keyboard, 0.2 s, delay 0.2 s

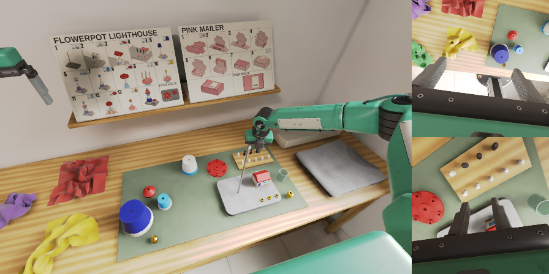R 230 640 574, 1 99 11, 100 0 -7, 36. L -463 252 385, 0 100 0, 97 0 26, 110. Base. Head -15 44. Camera 1558, 0 69 72, 100 0 0

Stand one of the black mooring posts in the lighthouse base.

R> a6 f16 w20 k2 e3 x10
